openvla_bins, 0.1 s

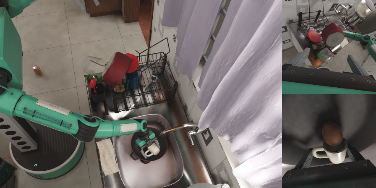R 64 344 1457, 36 81 47, 81 -52 28, 90. L -258 -449 1231, 44 85 29, -45 49 -75, 110. Camera 2192, 4 -53 -85

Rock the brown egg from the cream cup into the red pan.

128 128 128 128 128 128 180 128 128 128 128 128 128 255
